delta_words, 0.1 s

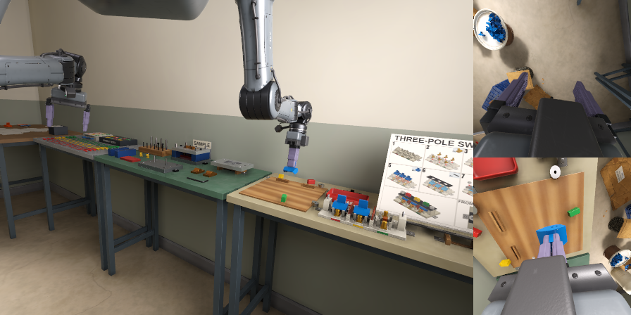R 228 212 934, -9 99 -13, -55 -16 -82, 7. L -591 97 872, -21 97 10, 90 15 41, 94. Base. Camera 334, 1 21 98, 100 -5 0

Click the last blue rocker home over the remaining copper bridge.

R right 36 up 1 near 37 tipaway 1 tipright 1 close 7 L right 0 B500500500
